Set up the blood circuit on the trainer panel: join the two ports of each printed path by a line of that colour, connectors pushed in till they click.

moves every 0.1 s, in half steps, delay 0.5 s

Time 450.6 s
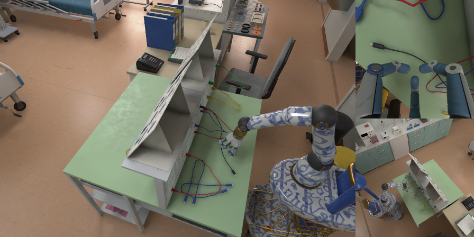C549 R573777428482598505475491596022t500481632i516509633m484510632e642667395

R505498487498448508500
R504498486496448507500
R504498486495448509500
R504498486495448509500
R504498486494448506500
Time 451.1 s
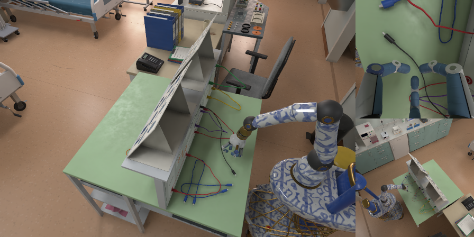C549 R574776423473596494433486573022t500481632i516509633m484510632e648665400

R504498486494450506500
R504500486492448505500
R503502488492448505500
R503506488491450504500
R503514488491448504500e463520520
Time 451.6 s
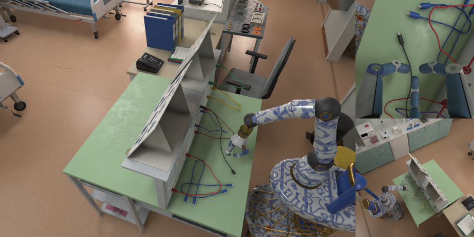C549 R576776419473593477407482533022t500481632i516509633m484510632e649665404

R502522489492448502500
R500532488492450502500
R502538489492450502500
R501538491493454500500
R500534493494462499500
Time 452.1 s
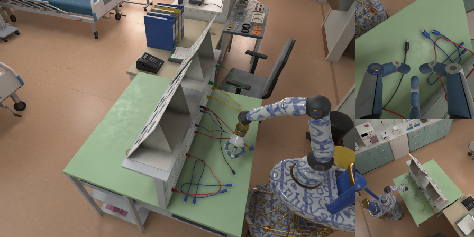C549 R577776415485590459403478487022t500481632i516509633m484510632e643668410

R501530494494466499500
R501526494496472500500
R500522496497478498500
R500518496497480498500
R500514496498484499500
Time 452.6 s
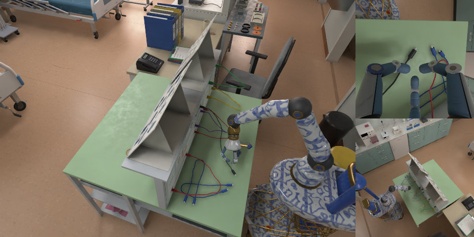C549 R578785411506586450419474447022t500481632i516509633m484510632e631676417

R499510497498488499500
R501506498
R500502500500498500500
hold
hold
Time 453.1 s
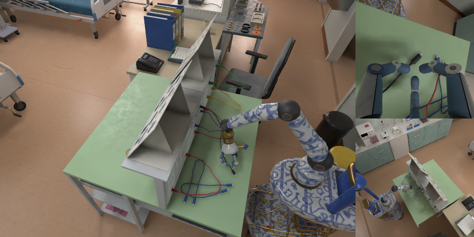C549 R578792410520584449434473430022t500481632i516509633m484510632e623684420

R501502498
R503504495
R504506493
R504506493
R504506493
R504506493
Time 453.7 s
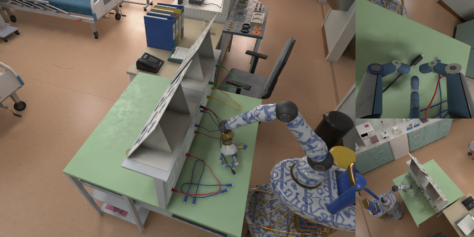C549 R578793410522583449437473427022t500481632i516509633m484510632e621686420

R503506495
R503506495
R503506495
R502508497
R501508498
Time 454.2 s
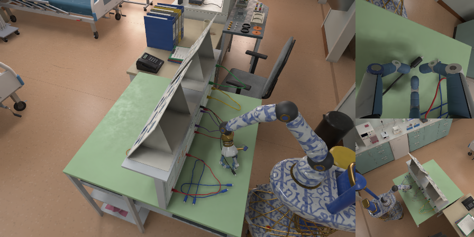C549 R579795408522583449437473427022t500481632i516509633m484510632e621686420

R501506498
R500504500
R500504500
R500506500
R500506500
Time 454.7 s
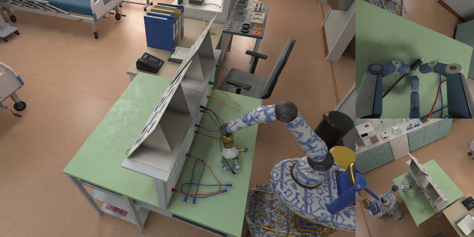C549 R580797407522583449437473427022t500481632i516509633m484510632e621686420

R500504500
R500504500
R500506500
R500506500
R500500500t500505501i495497500m504498501
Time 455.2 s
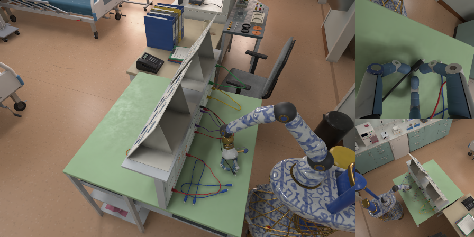C549 R580798407522583449437473427022t500481632i516509633m484510632e620687420

Rm504498500
Rm504497500
Rt500505500i501500500m505497500
Rt500505500m504497500
Rt500505500m504497500
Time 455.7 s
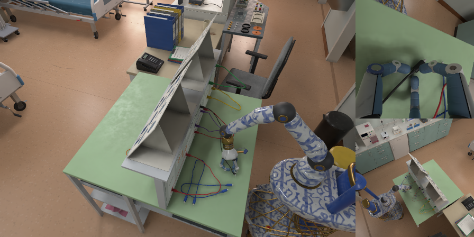C549 R580799407522584450437473427021t500481632i516509633m484510632e619687420

Rt500499500m505497500
R500502500t500501498i496498498m502498498
R500504500t500504497i493496497m505497496
Ri493496497
hold
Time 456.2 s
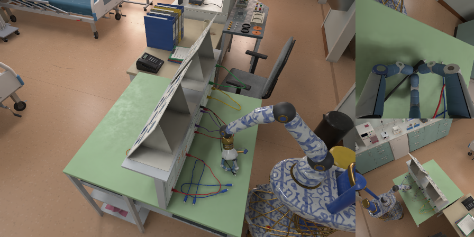C549 R580799407522583449437473427011t500488633i514508633m490506633e619687420

hold
Ri496498499
hold
hold
R502498501
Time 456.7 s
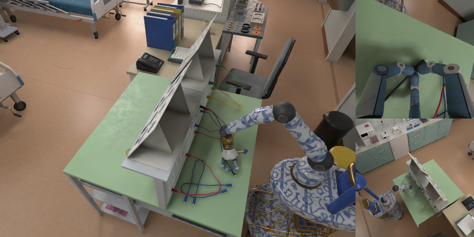C549 R580799407522583449437472427007t500490633i513507631m492505633e619688420

R502492501
R500484500
R500480500t500505497i496498499m506496495
R501476498t500504498i499499500m505496496
R501474498t500503498i500500501m504496497
R500482500t500503498i500500501
Rt500504498m505495497
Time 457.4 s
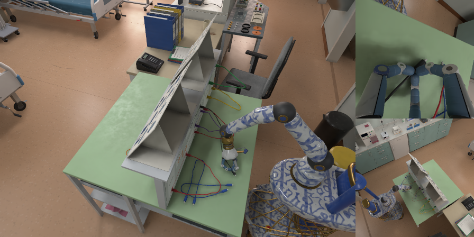C549 R580799407522583449437473427005t500490633i510506630m492506633e620687420

Rm505495496
hold
R500498500t500505497i499499499m506495495
R496482502498506499500t500508495i495497497m510493492
R493460508499512497500t500510493i492495494m513491489
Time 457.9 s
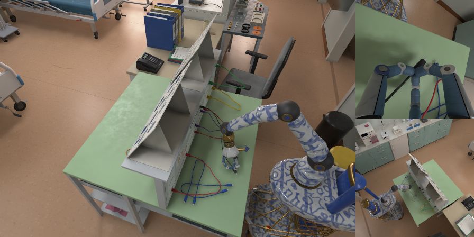C549 R580793407522584450437473427003t500491633i508504630m492506633e622684419

R490442513500518496500i492495494
R487432513499524495500t500510493m513490489
R484432516496532491500t500511492i491495493m515489487
R480436521496540488500t500512491i490494492m515488486
R478448522496544488500m516488485
